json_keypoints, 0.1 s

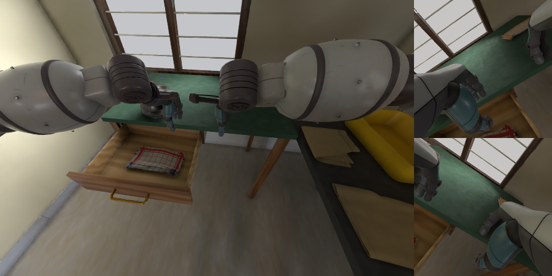R 671 0 884, 5 2 -100, 100 -2 5, 49, tips 21 23 154, 30 93 155, 6 93 155. L 679 190 882, 5 -4 -100, -100 3 -5, 49, tips 21 -23 153, 30 -93 154, 6 -93 154. Base. Head 7 46. Camera 257 9 1236, 69 8 -72, 12 -99 0
{"right": {"points": [665.9, -2.2, 1003.4, 636.7, 1.1, 882.0, 706.0, -0.5, 885.2], "thumb": [21.1, 23.2, 153.6], "index": [29.7, 92.9, 154.9], "middle": [5.7, 93.1, 154.8]}, "left": {"points": [673.4, 195.1, 1001.8, 644.2, 191.6, 880.4, 713.5, 189.4, 883.6], "thumb": [21.1, -23.4, 153.1], "index": [29.6, -93.2, 154.1], "middle": [5.7, -93.0, 154.1]}, "base": [0.0, 0.0, 0.000], "head": [0.119, 0.800]}

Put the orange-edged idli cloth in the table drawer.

{"right": {"points": [689.3, -39.8, 1007.5, 658.9, -36.5, 886.3, 728.7, -38.1, 888.9], "thumb": [21.3, 22.9, 153.6], "index": [29.7, 93.4, 154.8], "middle": [5.8, 93.2, 154.7]}, "left": {"points": [693.8, 157.2, 1006.7, 664.8, 153.8, 885.2, 734.3, 151.5, 888.7], "thumb": [21.2, -23.1, 153.2], "middle": [5.7, -93.1, 154.0]}}
